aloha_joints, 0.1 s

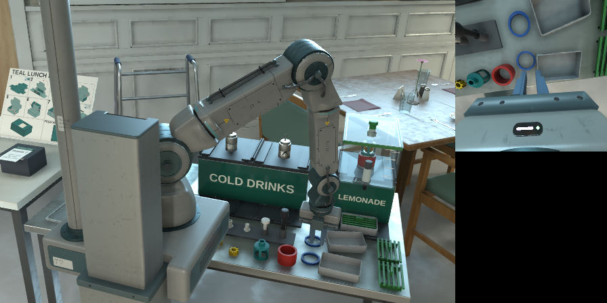R joints 61 53 10 116 4 6 -58, 360 -347 794, 17 0 -99, -3 -100 0, 18. Torso joints 598. Base. Camera -857 -427 1620, 87 26 -42, 30 -95 3
[1.065, 0.929, 0.166, 2.016, 0.071, 0.103, -1.015, 0.16, 0.598, 0.000, 0.000, 0.000]

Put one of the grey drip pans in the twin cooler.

[1.093, 1.007, 0.170, 1.943, 0.051, 0.100, -1.033, 0.16, 0.598, 0.000, 0.000, 0.000]
